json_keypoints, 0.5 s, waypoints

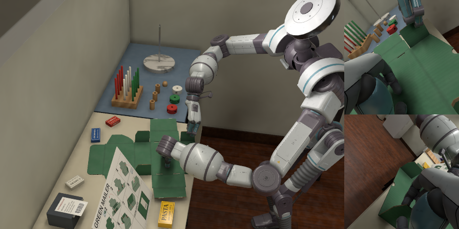R 588 -71 852, 23 9 -97, 10 99 11, 8, tips 24 38 133, 26 79 136, 8 54 92. L 729 66 801, 4 -8 -100, 9 99 -8, 8, tips 24 -38 131, 26 -78 135, 9 -54 93. Base. Camera 1010 1578 2243, -16 -79 -60, -99 17 3
{"right": {"points": [559.5, -81.7, 967.8, 586.3, -85.1, 850.0, 589.0, -57.4, 853.2], "thumb": [24.3, 38.1, 132.9], "index": [26.1, 79.2, 135.8], "middle": [8.3, 53.9, 92.4]}, "left": {"points": [724.1, 75.7, 920.6, 730.6, 79.8, 800.0, 728.0, 51.7, 802.3], "thumb": [24.4, -37.6, 131.4], "index": [26.2, -78.5, 134.6], "middle": [8.6, -54.1, 92.7]}, "base": [0.0, 0.0, 0.000]}

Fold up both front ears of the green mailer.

{"right": {"points": [563.2, -83.2, 967.2, 590.1, -83.8, 849.7, 592.2, -61.8, 852.2], "thumb": [24.3, 41.5, 133.4], "index": [27.1, 73.6, 135.2], "middle": [8.3, 53.9, 92.5]}, "left": {"points": [723.7, 75.3, 909.4, 729.6, 79.0, 788.7, 726.8, 50.9, 791.1], "thumb": [23.4, -37.7, 135.0], "index": [26.1, -78.5, 135.5], "middle": [8.6, -54.1, 92.8]}, "base": [0.1, 0.1, 0.000]}
